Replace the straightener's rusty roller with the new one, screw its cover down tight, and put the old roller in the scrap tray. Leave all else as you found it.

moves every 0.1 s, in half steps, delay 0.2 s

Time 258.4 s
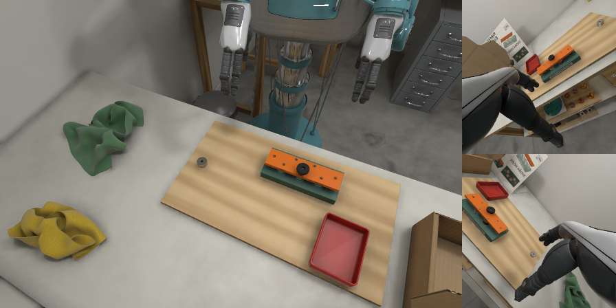C556 R503594373500600500473500404096t515488623i521606624m504606625e447562432 L574605375500600500527500596096t515512623i521394624m504394625e614611431

hold
B505500500
B518500500
B533500500
B541500500
B539500500
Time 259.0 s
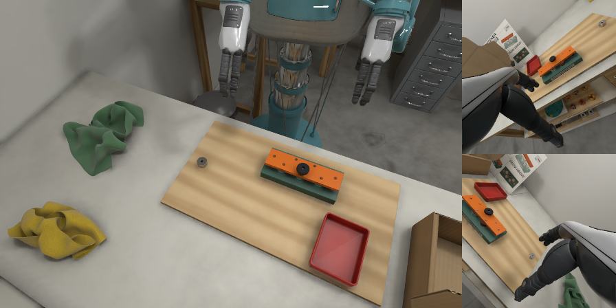C556 R502594366500600500473500404096t515488623i521606624m504606625e445562425 L572605369500600500527501596096t515512623i521394624m504394625e612611424

B526500500
hold
hold
hold
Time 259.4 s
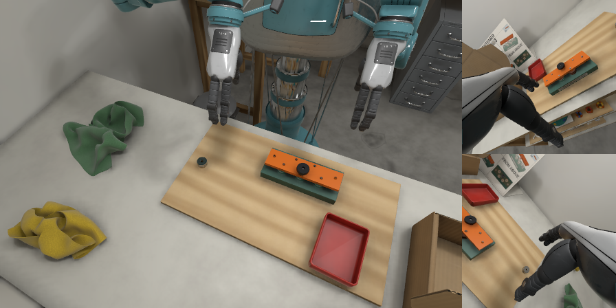C556 R498595353500600501473501404096t515488623i521606624m504606625e442562413 L568606356500600500527500596096t515512623i521394624m504394625e609611413

hold
hold
hold
hold
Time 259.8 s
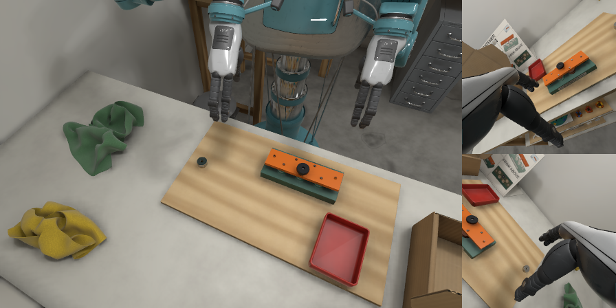C556 R498595355500600500473500404096t515488623i521606624m504606625e442562414 L569605357500600500527500596096t515512623i521394624m504394625e609611413

R474494513500502500500 L482490484500514500500t500497501i500503501m500504500e509490463
R446490524500504500500 L463480466500528500500t500491501i500509501m500509500e517476428
R424486533500506500500 L452474456500534500500t500489501i500511501m500512500e520466413
R413482540500508500500 L450472457500536500500t500488500i500512500m500512500e514460414
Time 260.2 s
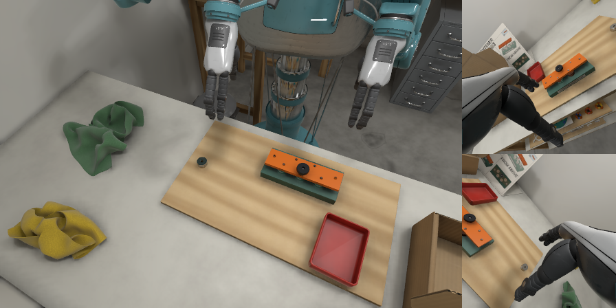C556 R493593357500600500472500404096t515488623i521606624m504606625e438561418 L565603354500600500537500593096t515509624i521398625m504398625e611609406

R408482543500508500500 L450470455500538502500t500489500i500511500m500512500e506458422
R407482541500508500500 L450470455500538502500t500488500i500511500m500512500e503456427
R405482542500508500500 L450472455500538502500t500486500i500512500m500512500e492458436
R406482544502508500500 L449472453499538502500t500493500i500506500m500507500
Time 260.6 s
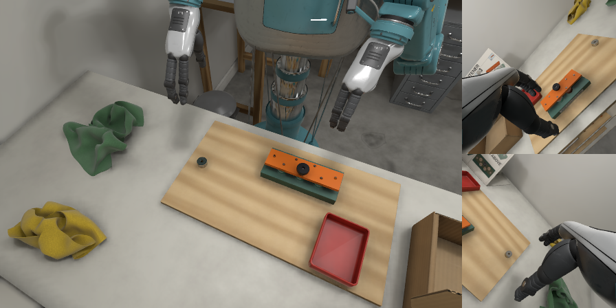C556 R474589366500600499466499406096t515488623i521606624m504606625e426556435 L554597344501600500560499580066t515494624i521413626m504413625e613600389

R408480543502508500500 L447472453499538502500t500487499i500507499m500504499e475456450
R407480541500508500500 L448472455498538500500t500501500i500502500m500502500e485446446
R407480541500508502500 L453474458500534500500t500497500i500503500m500504500e484448452
R409482541500508502500 L462478464500528502500t501483497i500513498m500508499e488454460
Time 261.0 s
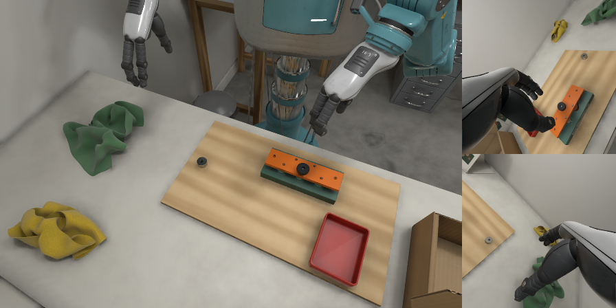C556 R454585375500600500461500408096t515488623i521606624m504606625e419548456 L543591335501600500580500560046t515482624i521422625m504420625e608590377

R422484536500506500500 L476486479499518502500t500499500i500502500m500501500e500468475
R443488526500504500500 Lt500490498i500506499m500504499e509484487
R468494514500504500500 Lt499509501i500494501m500498501
R489498505
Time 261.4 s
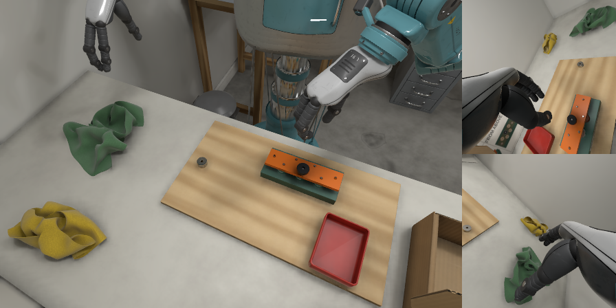C556 R437582382500600500457500410096t515488623i521606624m504606625e418540472 L538588330500600500588500548036t515477624i521428625m504425625e608583371

hold
hold
R502502500 L500500500
R501510498e500510498 L500508500e503504497
R500522498e500524498 L500522498502500500500e505518495
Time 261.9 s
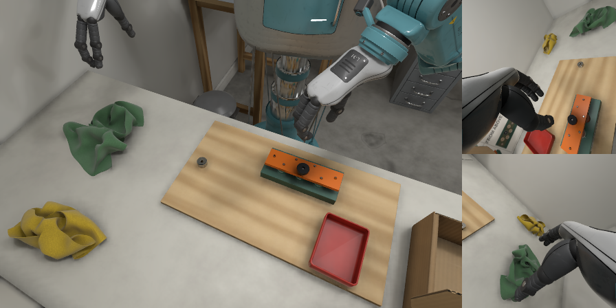C556 R436582383500600500456500410096t515488623i521606624m504606625e418540473 L538588330500600499588500548044t515483624i521424625m504424625e608583371

R500538500e500536498 L500538498e506534492
R500548500502500500500e498542499 L500550500e506544492
R500554498e498542499 L500554500e509548494
R500548498e498540499 L500548500e506546492
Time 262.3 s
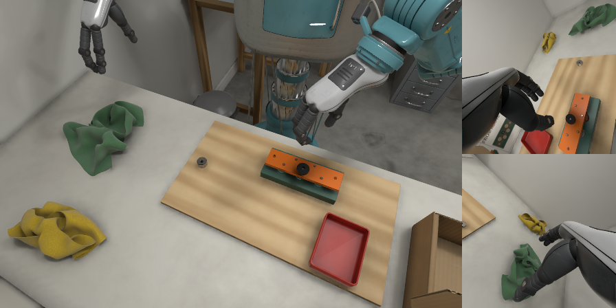C556 R436588383500600500456500410096t515488623i521606624m504606625e418547472 L538594329500600500587500548044t515483624i521424625m504424625e609589369

R500546500e498538500 L500546500e504546493
R500542500e498536500 L500542500e502544491
R500540500e498534500 L500540500e502544491
R500540500e498534500 L500542500e503542489
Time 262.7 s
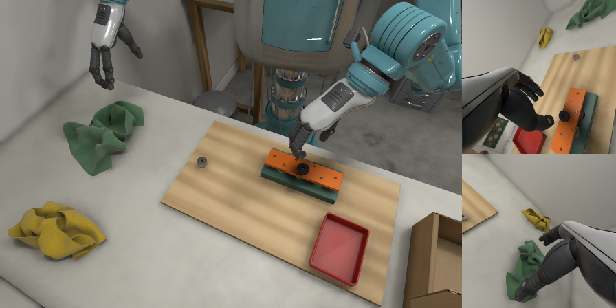C556 R436599383500600501456501410096t515488623i521606624m504606625e418555472 L538605329500600500588500548044t515483624i521424625m504424625e611599368

R500542500e498532500 L500542500e503544489
R500542500e499530502 L500540500e503542489
R500538500e500526502 L500538500e503540489
R500532502e500522502 L500532500e503538487
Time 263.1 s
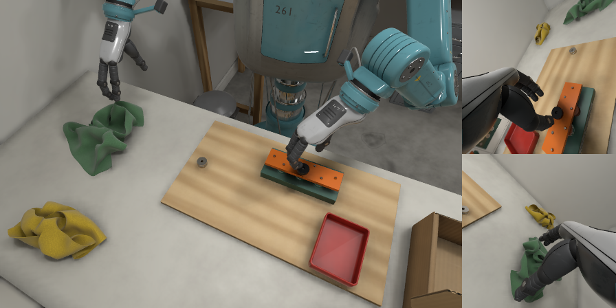C556 R436607383500600500456500410096t515488623i521606624m504606625e417562472 L538614329500600500588500548044t515483624i521424625m504424625e611608366

R500522502e501516504 L500520500e502532483
R500506500498500500500e501506504 L500506502e503514487
hold
hold
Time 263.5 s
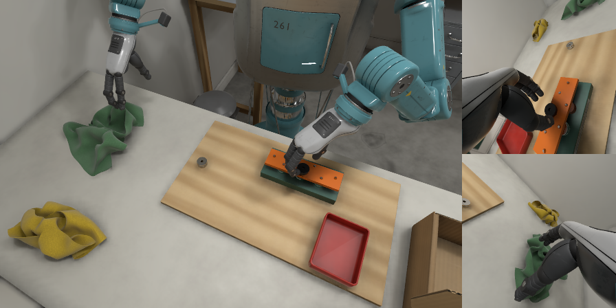C556 R436613383500600500456500410096t515488623i521606624m504606625e417565473 L538620329500600500588500548044t515483624i521424625m504424625e612615363

R500504502 L500504500500500500500
hold
hold
L500506500
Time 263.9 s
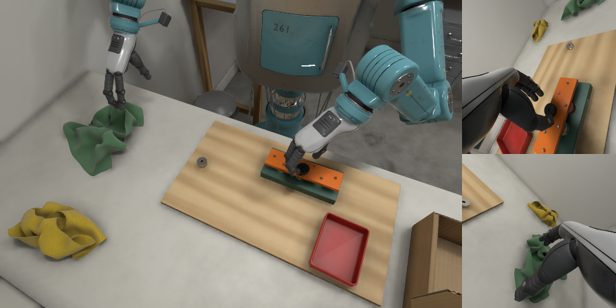C556 R436613383500600500456500410096t515488623i521606624m504606625e417565473 L538619330500600500588500548044t515483624i521424625m504424625e612614363

L500510500
L500512500
L500512500
L500512500500498500500
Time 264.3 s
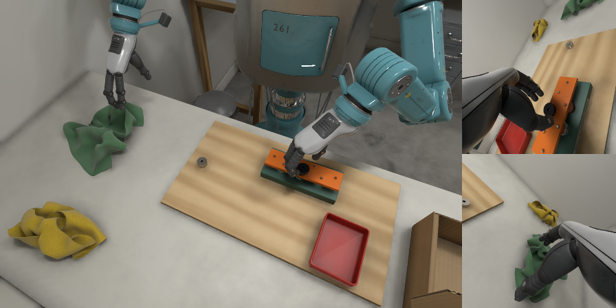C556 R436613383500600500456500410096t515488623i521606624m504606625e417565473 L538621330500600500588500548044t515483624i521424625m504424625e612615363

L500512500
L498510500
L498512500
L500512500
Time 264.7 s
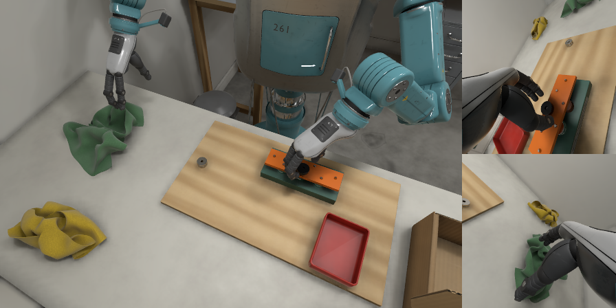C556 R436613383500600500456500410096t515488623i521606624m504606625e417565473 L538623330500600500587500549044t515483624i521424625m504424625e613616364

L500512500
L500510500
L500510500
L500512500
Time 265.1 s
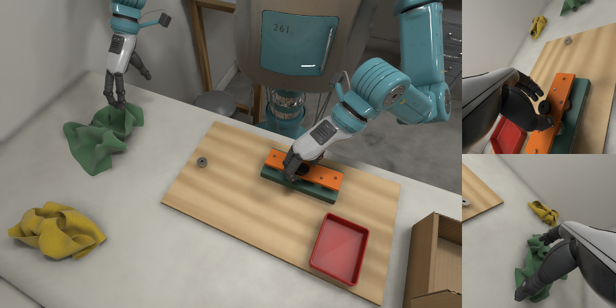C556 R436613383500600500456500410096t515488623i521606624m504606625e417565473 L538626330500600500587500549044t515483624i521424625m504424625e613617365

L500500500
hold
hold
Lt501500500
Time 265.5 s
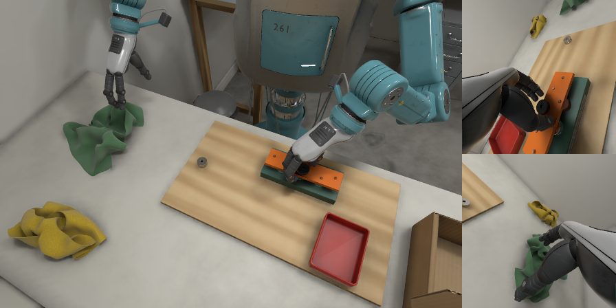C556 R436613383500600500456500410096t515488623i521606624m504606625e417565473 L538626330500600500587500549044t514483624i521424625m504424625e613617365

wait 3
L500498500500504500500t500499501
L500498500500508500500
L500498500500518500500
L500498500500532500500
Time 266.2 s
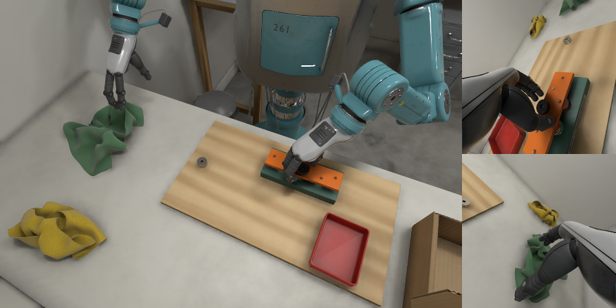C556 R436613383500600500456500410096t515488623i521606624m504606625e417565473 L538626330500600500588500547044t515483624i521424625m504424625e614617365

L500500498500560500500t500500499
L502500500500586500500
L502500500500600500500
L500498500500604500500
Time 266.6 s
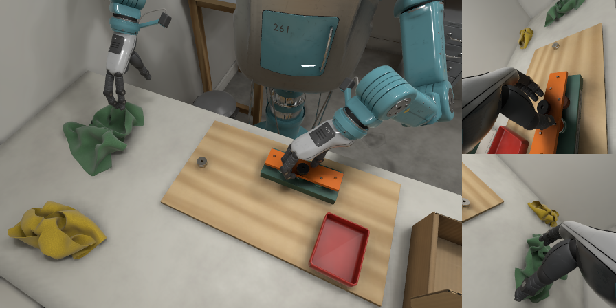C556 R436613383500600500456500410096t515488623i521606624m504606625e417565473 L538626330500600500599500516043t515482625i521424625m504424625e614613362

L498498499500604500500
L498500500500604500500e440434467
L499500502500602500500e444414466
L500500500500602500500e439400472
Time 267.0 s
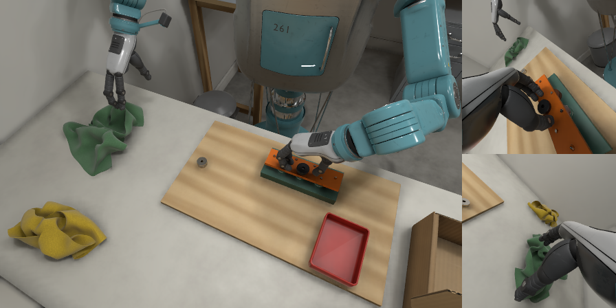C556 R436613383500600500456500410096t515488623i521606624m504606625e417565473 L538626330500600500582500443043t515482624i521424625m504424625e603601355

L500498498500602500500e424400486
L500498498500594500500e416416500
L501498498500560500500
hold
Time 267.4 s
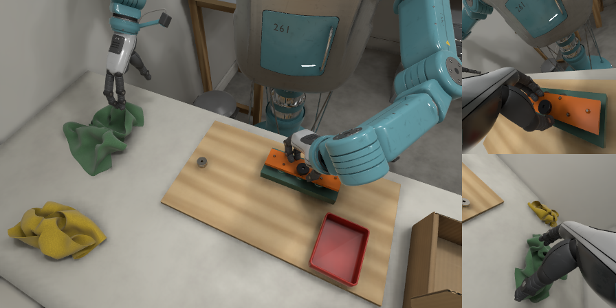C556 R436613383500600500456500410096t515488623i521606624m504606625e417565473 L538625330500600500521500402043t515482624i521424625m504424625e588581351

hold
hold
hold
hold
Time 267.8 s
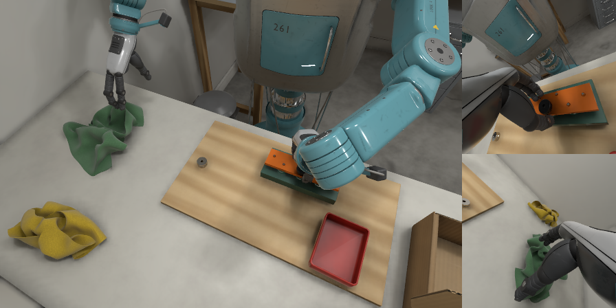C556 R436613383500600500456500410096t515488623i521606624m504606625e417565473 L538625330500600500503500400043t515482624i521424625m504424625e585579352

L502500500t500495500i500505500m500506500
L503500497t500489500i500511500m500511500e508488498
Lt500489500i500512500m500512500
Lt500490500i500512500m500512500
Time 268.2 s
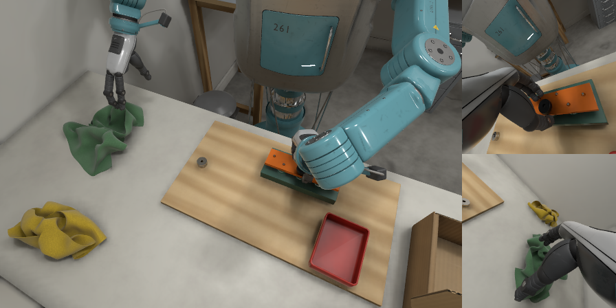C556 R436613383500600500456500410096t515488623i521606624m504606625e417565473 L538625330500600500504500400039t515480624i521426625m504427625e586579352

L500500500500498500500t500492500i500505500m500506500
L500500500500492500500t500501500i500502500m500501500e512494497
L500502500500482500500t500495498i500505498m500501498e525490494
L500502500500468500500t501488496i499509497m500504497
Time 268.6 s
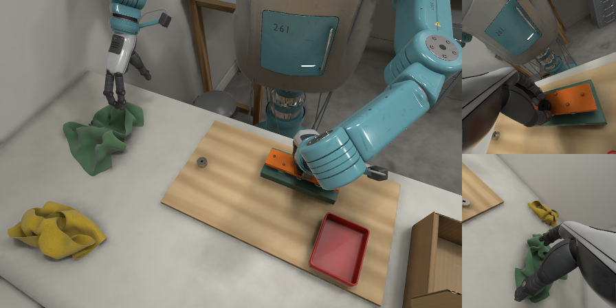C556 R436613383500600500456500410096t515488623i521606624m504606625e417565473 L538625329500600500505500400022t515473625i521435626m504437626e587577351

L501502498500436500500t502484495i499510496m500505497
L500500500500404502500t502488497i499508498m500504499
L500500500499388502500
L500500500500386502500t502488497i499510497m500504499
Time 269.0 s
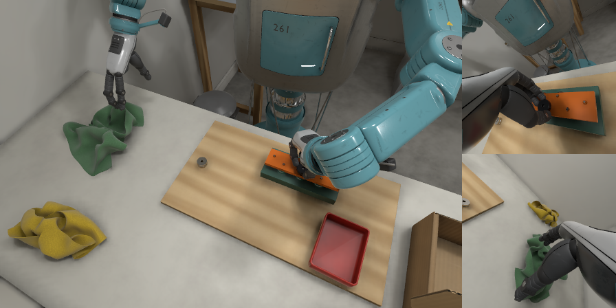C556 R436613383500600500456500410096t515488623i521606624m504606625e417565473 L538626329501600500539499408020t515472624i521436625m504437625e602580349

L500500498500388502500t502486497i499511497m500505499
L500500498500390502500t502485496m501505498
L501500498500398502500e572484515
L502500500500408502500
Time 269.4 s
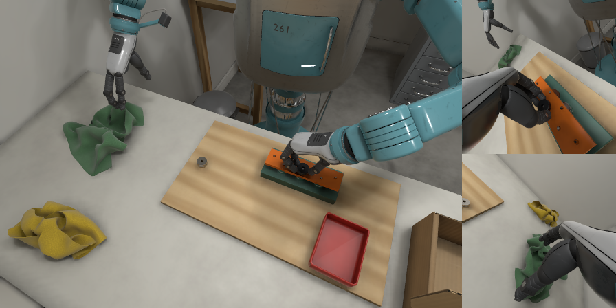C556 R436613383500600500456500410096t515488623i521606624m504606625e417565473 L538625329501600500594499467020t515472624i521436625m504438625e624582351

L500500500498412500500e530472505
L500502500500410500500
L500502500500410500500
L500500500500402500500
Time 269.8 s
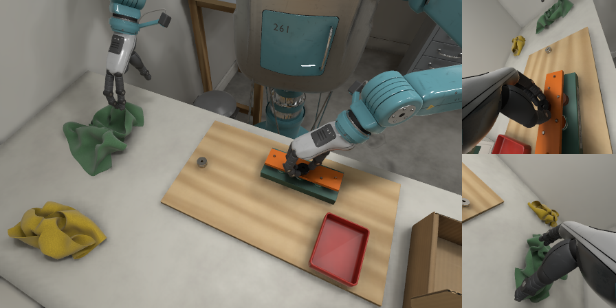C556 R436613383500600500456500410096t515488623i521606624m504606625e417565473 L538625330501600500594499534020t514472624i521436626m504437625e631577352

L502500500498392500500e445502487
L500500500498386499500
L500500498500384498500
L500502500500384498500t504486496i499512496m500506498e394502489
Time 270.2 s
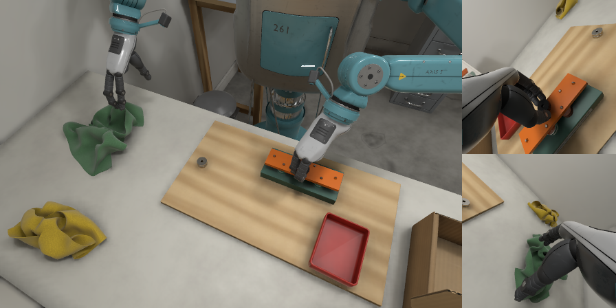C556 R436613383500600500456500410096t515488623i521606624m504606625e417565473 L538625329500600501546500589020t514471624i521436626m504437625e621578350

L500502500500386498500e393470493
L500500500499386496500e395444499
L500500502499386496500e397438509
L500502502499386496500e403442518
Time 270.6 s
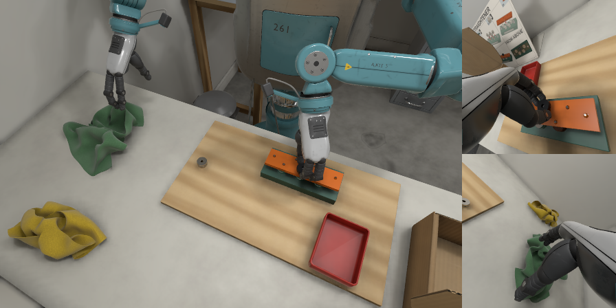C556 R436613383500600500456500410096t515488623i521606624m504606625e417565473 L538625329499600501465499594020t515472624i521436625m504438625e600573348

L500500502501388498500e413450523
L500500500500424498500e443470518
L498500500500468500500
L500500500500494500500
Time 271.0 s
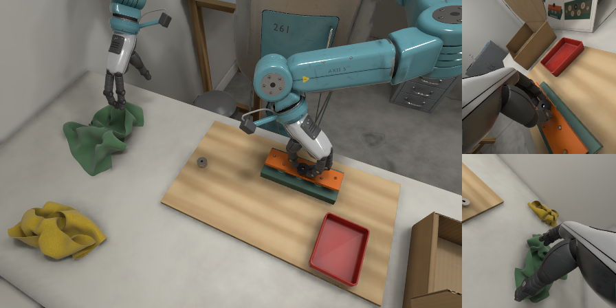C556 R436613383500600500456500410096t515488623i521606624m504606625e417565473 L538625329500600500408500540020t516472624i521436625m504438625e583563352

hold
Lt501489497i500508498m500502499
L500500500500502500500t500495499i500503499m500501500
L500500500500506500500t500501500i500499500m500499500e502488501
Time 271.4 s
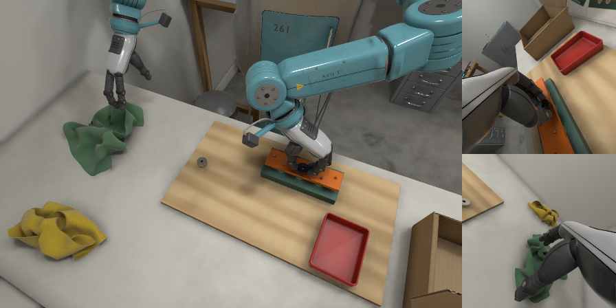C556 R436613383500600500456500410096t515488623i521606624m504606625e417565473 L538625329500600500406500533020t516472624i521436625m504438625e583563352

L498500500500516500500t500501500m500499500e500478502
L498498500500528500500t500502500i500498500m500498500
L500498500500558500500t500502500i500498500m500498500e532472494
L501500498500590500500t500504500i500497500m500496500
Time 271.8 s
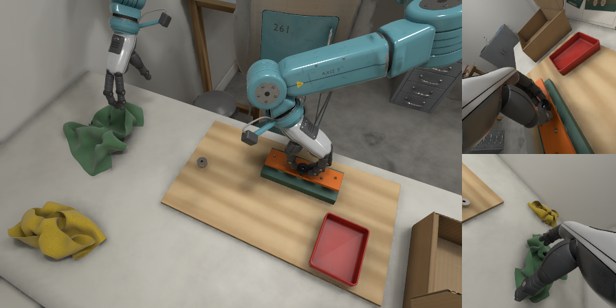C556 R436613383500600500456500410096t515488623i521606624m504606625e417565473 L538625329500600500409500541023t516474624i521434626m504437625e584560352

L500498500500608500500t500502500
L500498500500614502500i500497500m500495500
L500500500500614502500
L500500500500612500500t499500500
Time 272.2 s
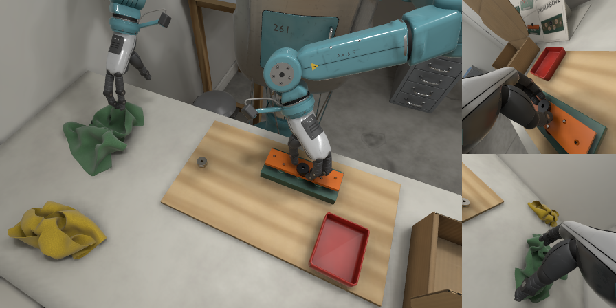C556 R436613383500600500456500410096t515488623i521606624m504606625e417565473 L538625329501600500454500589030t516477624i521431626m504433625e598554350

L500500502500612500500e600498504
L502500500502612500500
L502500500502604501500e579498513
L501500498502594501500
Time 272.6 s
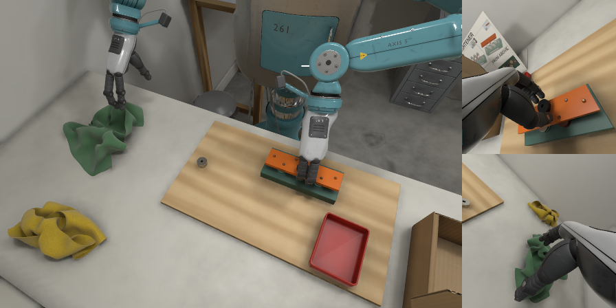C556 R436613383500600500456500410096t515488623i521606624m504606625e417565473 L538625330501600500535500594032t515477624i521429626m504430625e619553351

L500500498500586502500
L501500496500574502500
L501500496500566502500
L499498496500564502500e507540494
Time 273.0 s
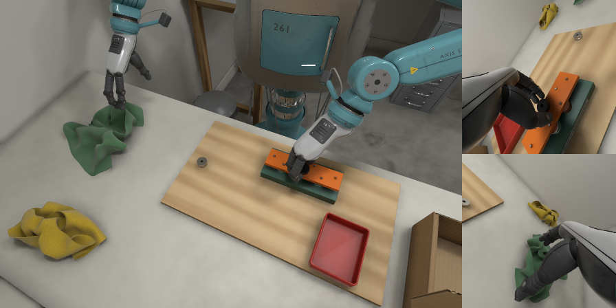C556 R436613383500600500456500410096t515488623i521606624m504606625e417565473 L538625330501600500587499550032t515477624i521429626m504430625e627553353

L500500498500568500500
L501502498500574500500
L500500498500580500500
L498500500500592500500
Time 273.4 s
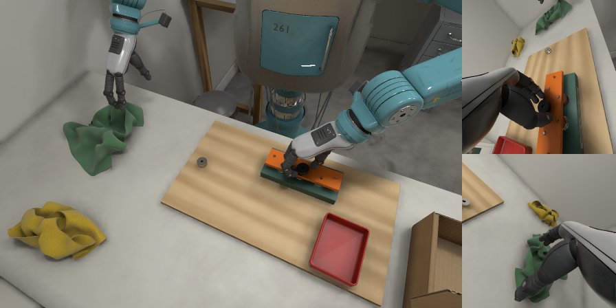C556 R436613383500600500456500410096t515488623i521606624m504606625e417565473 L538625329501600500600500503032t515477624i521429626m504430625e628563351

L498502500500604500500
L500502500500612500500e396524488
L500502500500614500500
L498502500500614498500
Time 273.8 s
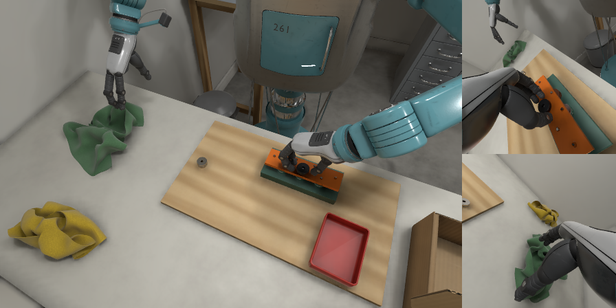C556 R436613383500600500456500410096t515488623i521606624m504606625e417565473 L538625329500600500579500438032t515477624i521429626m504430625e612572348

L499502502498612499500e366496516
L500500502498578499500
L502498500497532497500
hold
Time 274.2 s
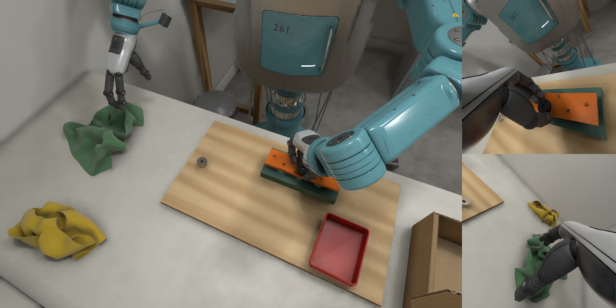C556 R436613383500600500456500410096t515488623i521606624m504606625e417565473 L538625330498600501510501401032t515477624i521429626m504430625e588572351

hold
L498500499
hold
Lt500496500i500506500m500505500
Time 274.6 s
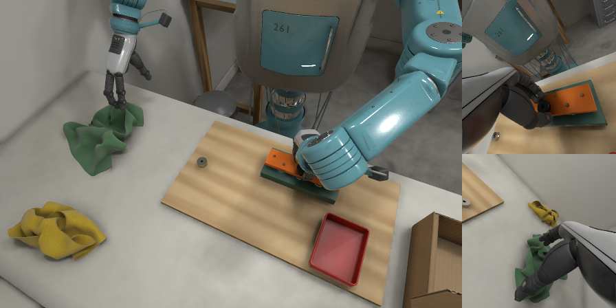C556 R436613383500600500456500410096t515488623i521606624m504606625e417565473 L538625330500600500504500400032t515477624i521429626m504430625e587572351

L502500500500496500500t500490500i500511500m500510500
L500500500500490500500t500497500i500503500m500501500
L500502500500480500500t501493498i500504498m500501499
L500502500500458500500t502487496i499507497m500500498
